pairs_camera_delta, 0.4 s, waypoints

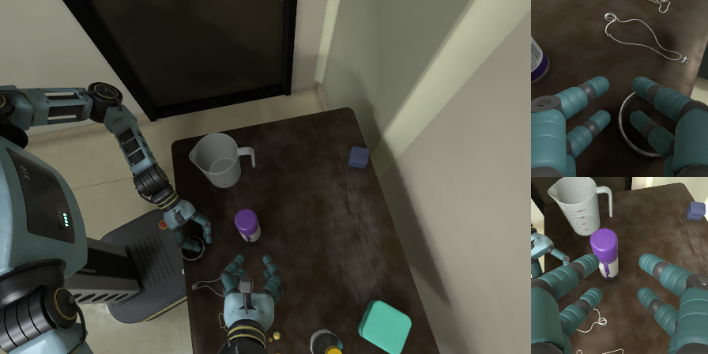R -23 178 611, 4 -49 87, 100 1 -5, 35, tips 19 -26 131, 19 25 131, -19 26 131, -19 -25 131. L -182 181 885, 52 79 34, -78 60 -19, 20, tips 19 19 131, 19 -17 131, -19 -17 131, -19 18 131. Camera 922, -3 -35 -94

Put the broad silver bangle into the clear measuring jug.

R: thumb thumb_x=+0 thumb_y=+0 thumb_z=+0 index index_x=+0 index_y=+1 index_z=+0 middle middle_x=+0 middle_y=+0 middle_z=+0 ring ring_x=+0 ring_y=+0 ring_z=+0 | L: position x=+0 y=+2 z=+3 grip=-13 thumb thumb_x=+0 thumb_y=-6 thumb_z=+0 index index_x=+0 index_y=+8 index_z=+0 middle middle_x=+0 middle_y=+8 middle_z=+0 ring ring_x=+0 ring_y=-6 ring_z=+0
